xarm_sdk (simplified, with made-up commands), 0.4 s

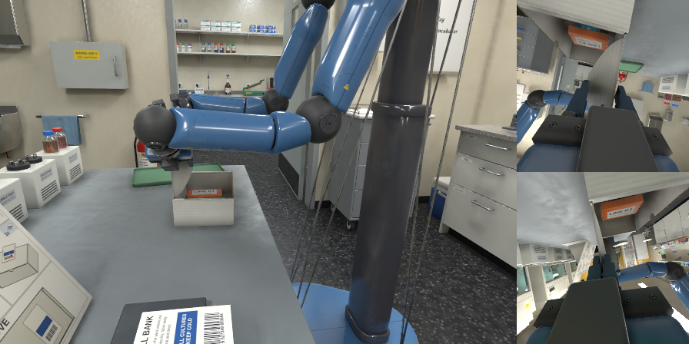R 520 -83 946, -2 86 -50, -100 0 3, 8. L 515 87 947, -7 -85 -52, 100 -5 -4, 50. Base. Camera 434 840 1152, -15 -94 -30, -99 15 2
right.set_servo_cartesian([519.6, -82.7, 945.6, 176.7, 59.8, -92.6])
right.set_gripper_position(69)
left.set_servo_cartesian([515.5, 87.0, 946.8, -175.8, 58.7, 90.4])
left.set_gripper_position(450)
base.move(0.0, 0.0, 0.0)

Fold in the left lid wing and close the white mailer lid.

right.set_servo_cartesian([519.3, -81.8, 945.3, 176.6, 59.7, -92.7])
right.set_gripper_position(0)
left.set_servo_cartesian([521.7, 86.8, 946.7, -175.7, 58.7, 88.6])
left.set_gripper_position(89)
base.move(0.0, 0.1, 0.0)
